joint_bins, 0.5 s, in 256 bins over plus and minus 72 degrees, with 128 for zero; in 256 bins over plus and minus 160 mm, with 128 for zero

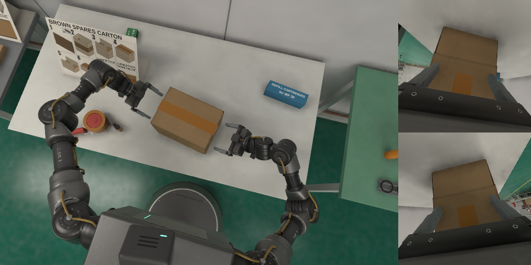R joints 36 32 -37 103 -69 -9 49, 498 -88 143, 14 78 -61, -98 18 0, 110. L joints 70 41 -82 64 -67 40 13, 557 249 140, -13 -77 -62, 99 -17 0, 110. Torso joints 791. Base. Camera 251 -52 1271, 21 6 -98, 27 -96 0

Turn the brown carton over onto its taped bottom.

128 122 125 126 130 123 128 255 126 125 131 132 130 123 132 255 128 128 128 128
